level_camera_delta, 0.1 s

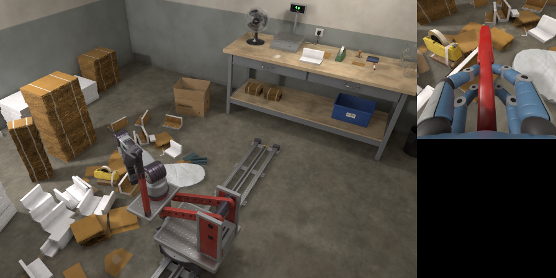R -645 1930 1980, -25 58 78, 95 -1 31, 15, tips 18 -16 146, 18 15 146, -18 4 145, -18 -5 146. Base. Camera 2169, 0 61 79, 100 0 0

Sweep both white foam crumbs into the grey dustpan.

R517504516502482501485t500529484i499459473m500463470r500538471 B500500500
